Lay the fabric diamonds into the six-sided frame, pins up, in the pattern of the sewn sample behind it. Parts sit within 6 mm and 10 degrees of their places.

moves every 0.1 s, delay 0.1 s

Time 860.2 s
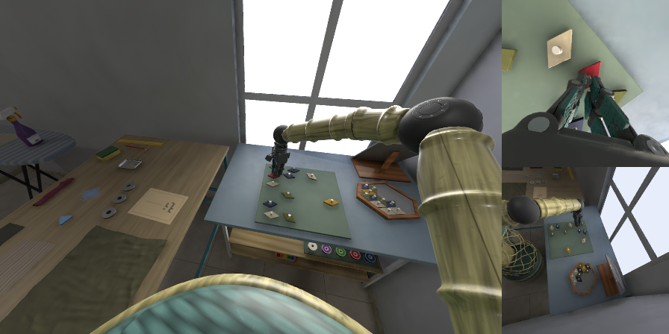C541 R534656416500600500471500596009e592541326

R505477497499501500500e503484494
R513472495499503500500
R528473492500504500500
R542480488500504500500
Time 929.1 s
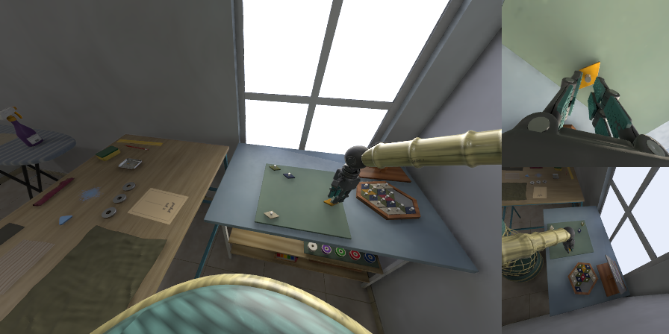C541 R596653370500600499476501597023e641524284

R500503500
R499501500
R499500500501500500477
R500500500
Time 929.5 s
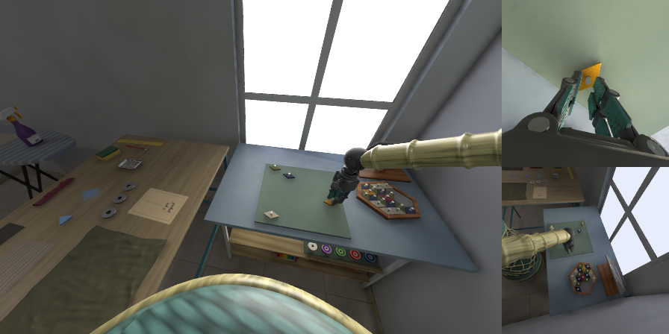C541 R596655370500600500476500597023e641525285

R500500500500500500500
hold
R500499500
R500494500
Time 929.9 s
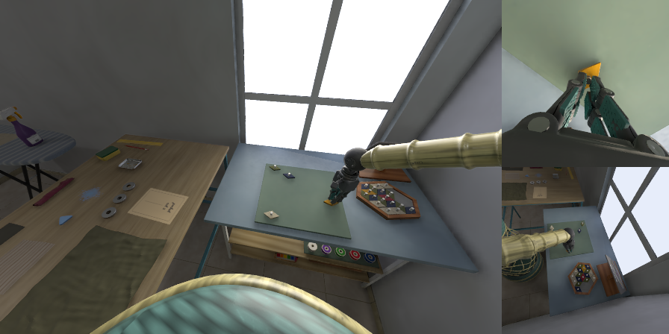C541 R596655370500600500476500597009e642525285

R500487500
R505478500500502500500
R513473499500503500500
R527475498500504500500
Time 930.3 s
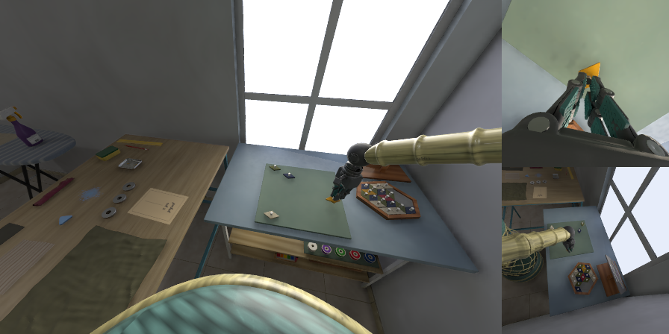C541 R598648370500600500478500598009e642522282

R540481498500505500500e514495478
R547489498499506500500e515500479
R549496499499505500500e515505482
R550499498500505500500
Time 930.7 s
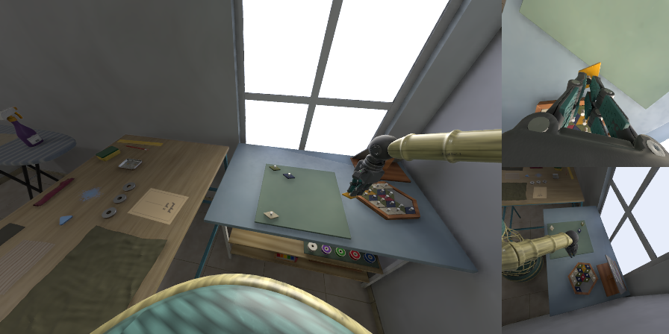C541 R616641369500600500486500599009e648520273

R550500498500506499500
R551500498500506499500
R550500498500505499500
R549500498500505500500
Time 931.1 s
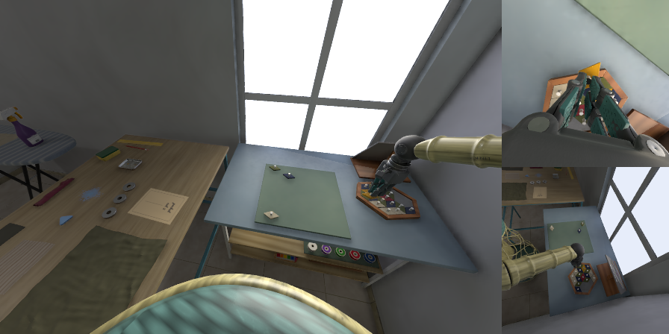C541 R639641369500600500494500600009e655525265

R549500498500505500500
R550500498500505499500e507507491
R550501498500505499500
R548504498500506499500
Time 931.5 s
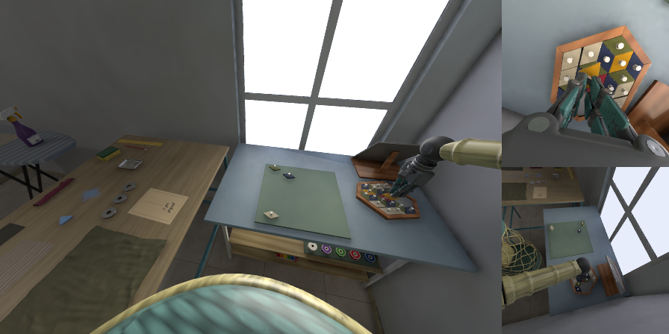C541 R661641367499600500502501600009e660529260

R546509498500506499500
R536514498501505499500
R523517499501504499500
R511514500500503499500
